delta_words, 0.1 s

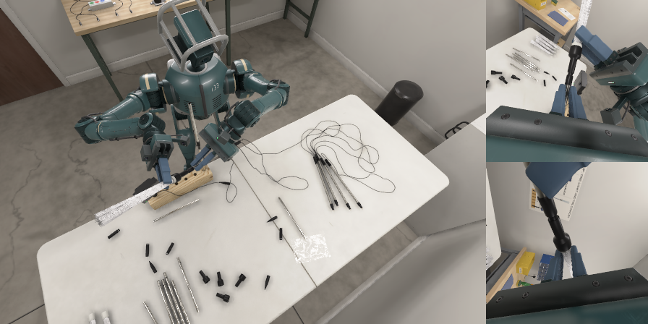R -181 560 249, 36 -4 -93, 46 -86 22, 16. L -112 603 324, -68 54 -48, -68 -25 68, 8. Base. Camera 1770, 3 87 49, 100 -4 0

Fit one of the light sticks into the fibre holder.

R right 6 down 2 away 2 ccw 3 tipleft 1 close 16 L left 1 up 1 near 2 tipaway 0 close 8 B500500500
